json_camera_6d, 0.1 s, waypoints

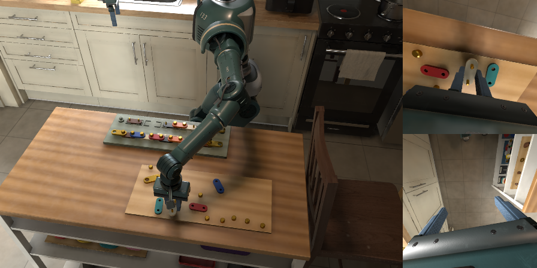R -406 -556 1657, 0 71 71, 5 70 -71, 110. L -94 246 1185, 0 71 70, -98 -13 14, 25. Base. Camera 1043, 0 -71 -71
{"right": {"position": [-0.406, -0.556, 1.657], "rotation": [0.999, -0.033, 0.033, 0.047, 0.705, -0.708], "gripper": 0.110}, "left": {"position": [-0.094, 0.246, 1.185], "rotation": [-0.195, 0.688, -0.699, -0.981, -0.134, 0.142], "gripper": 0.025}, "base": [0.000, 0.000, 0.000]}

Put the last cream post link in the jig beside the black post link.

{"right": {"position": [-0.406, -0.556, 1.658], "rotation": [0.999, -0.033, 0.033, 0.047, 0.704, -0.708], "gripper": 0.110}, "left": {"position": [-0.114, 0.175, 1.199], "rotation": [-0.401, 0.647, -0.649, -0.916, -0.280, 0.287], "gripper": 0.000}, "base": [0.000, 0.000, 0.000]}
